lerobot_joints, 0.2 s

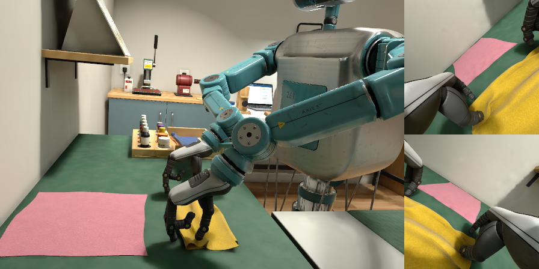R joints 72 -2 -96 76 17 -79 110, 546 81 819, 21 15 -97, 95 -26 16, 19, tips 15 23 124, 15 71 125, 7 43 74. L joints 91 48 -113 85 59 -31 48, 591 273 816, -2 -4 -100, -98 21 2, 20, tips 15 -23 125, 16 -71 126, 6 -44 74. Torso joints 287. Base. Camera 790 755 1131, -39 -89 -22, -92 38 9
{"right_j1.pos": 71.6, "right_j2.pos": -2.2, "right_j3.pos": -95.7, "right_j4.pos": 76.0, "right_j5.pos": 16.5, "right_j6.pos": -79.1, "right_j7.pos": 109.8, "right_grip.pos": 20, "right_thumb_x.pos": 15.3, "right_thumb_y.pos": 23.0, "right_thumb_z.pos": 124.1, "right_index_x.pos": 15.4, "right_index_y.pos": 71.4, "right_index_z.pos": 125.4, "right_middle_x.pos": 6.5, "right_middle_y.pos": 43.2, "right_middle_z.pos": 74.1, "left_j1.pos": 90.8, "left_j2.pos": 48.0, "left_j3.pos": -112.9, "left_j4.pos": 85.2, "left_j5.pos": 59.0, "left_j6.pos": -30.6, "left_j7.pos": 48.2, "left_grip.pos": 20, "left_thumb_x.pos": 15.4, "left_thumb_y.pos": -22.7, "left_thumb_z.pos": 124.6, "left_index_x.pos": 15.5, "left_index_y.pos": -70.6, "left_index_z.pos": 126.1, "left_middle_x.pos": 6.4, "left_middle_y.pos": -43.9, "left_middle_z.pos": 73.9, "t1.pos": 287.1, "forward.pos": 0.0, "left.pos": 0.0, "turn_left.pos": 0.0}

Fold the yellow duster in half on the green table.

{"right_j1.pos": 71.2, "right_j2.pos": -2.1, "right_j3.pos": -96.3, "right_j4.pos": 76.3, "right_j5.pos": 14.8, "right_j6.pos": -79.2, "right_j7.pos": 111.2, "right_grip.pos": 25, "right_thumb_x.pos": 15.2, "right_thumb_y.pos": 18.8, "right_thumb_z.pos": 124.6, "right_index_x.pos": 15.4, "right_index_y.pos": 70.8, "right_index_z.pos": 125.3, "right_middle_x.pos": 6.5, "right_middle_y.pos": 43.0, "right_middle_z.pos": 73.7, "left_j1.pos": 90.5, "left_j2.pos": 47.8, "left_j3.pos": -113.1, "left_j4.pos": 84.8, "left_j5.pos": 59.3, "left_j6.pos": -30.5, "left_j7.pos": 47.9, "left_grip.pos": 20, "left_thumb_x.pos": 15.6, "left_thumb_y.pos": -23.5, "left_thumb_z.pos": 124.5, "left_index_x.pos": 15.5, "left_index_y.pos": -70.5, "left_index_z.pos": 125.1, "left_middle_x.pos": 6.4, "left_middle_y.pos": -44.0, "left_middle_z.pos": 73.9, "t1.pos": 286.9, "forward.pos": 0.1, "left.pos": 0.0, "turn_left.pos": 0.0}
